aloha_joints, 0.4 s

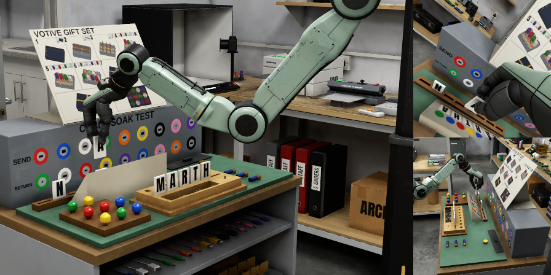R joints -21 32 90 -18 -89 26, 727 196 190, 1 0 -100, 98 -18 1, 1, tips 19 44 148, 30 64 150, 9 64 150, -13 50 68. Torso joints 727. Base. Camera -462 1568 627, 51 -83 -24, -85 -52 1
[-0.364, 0.558, 1.579, -0.316, -1.552, 0.454, 0.01, 0.019, 0.044, 0.148, 0.030, 0.064, 0.150, 0.009, 0.064, 0.150, -0.013, 0.050, 0.068, 0.727, 0.000, 0.000, 0.000]

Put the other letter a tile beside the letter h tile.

[-0.266, 0.390, 1.892, -0.266, -1.675, 0.333, 0.00, 0.021, 0.058, 0.144, 0.030, 0.057, 0.147, 0.007, 0.057, 0.147, -0.013, 0.051, 0.068, 0.727, 0.000, 0.000, 0.000]
